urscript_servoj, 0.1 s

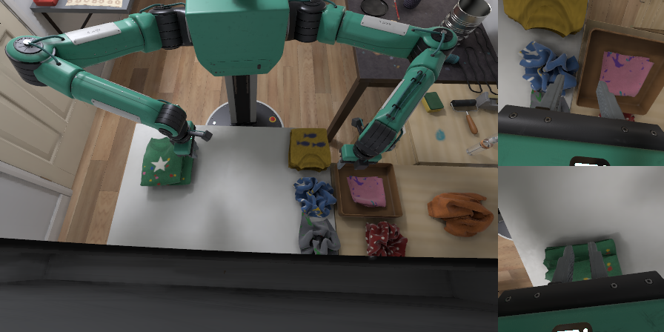R joints 117 48 -119 124 -78 68 -14, 467 -186 182, 0 10 -100, 99 -10 -1, 22. L joints 102 62 -102 106 95 -87 37, 559 358 181, 0 0 -100, 10 100 0, 49. Torso joints 590. Base. Camera 852 -2 970, -37 1 -93, 6 100 -1
servoj([2.0485, 0.8366, -2.0754, 2.1712, -1.3539, 1.1889, -0.2523]) # right
rq_move(204) # right
servoj([1.7750, 1.0849, -1.7753, 1.8441, 1.6575, -1.5190, 0.6476]) # left
rq_move(141) # left
set_torso([0.590])
set_base([0.000, 0.000, 0.0000])

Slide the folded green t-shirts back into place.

servoj([2.0487, 0.8418, -2.0764, 2.1725, -1.3547, 1.1885, -0.2556]) # right
servoj([1.7755, 1.0815, -1.7746, 1.8438, 1.6593, -1.5214, 0.6504]) # left
set_base([-0.001, -0.005, -0.0033])
